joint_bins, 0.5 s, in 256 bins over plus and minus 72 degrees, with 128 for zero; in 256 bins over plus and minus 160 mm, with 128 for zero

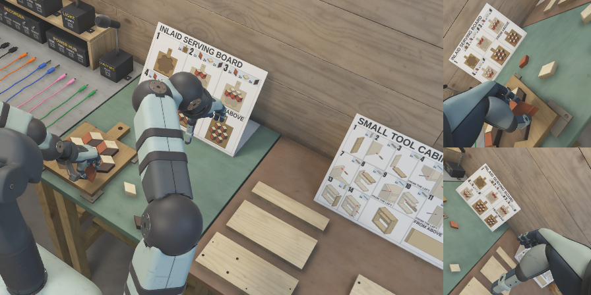R joints 161 4 52 73 66 -42 -23, 503 -61 415, 0 0 -100, 100 0 0, 81, tips 13 -10 103, 18 89 104, 3 90 105, -11 90 102. L joints 151 42 10 131 23 18 -33, 455 264 68, 1 -1 -100, -99 11 -1, 15, tips 13 -20 104, 13 -58 105, 5 -38 53, -9 -35 47. Torso joints 687. Base. Camera -133 -423 1145, 61 29 -73, 53 -84 10

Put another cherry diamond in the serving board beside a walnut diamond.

128 128 128 128 128 128 128 255 128 128 128 128 128 128 128 128 128 128 128 128 138 147 108 108 113 91 70 1 128 128 128 128 128 128 128 128 128 128 128 128 128 128 128 128
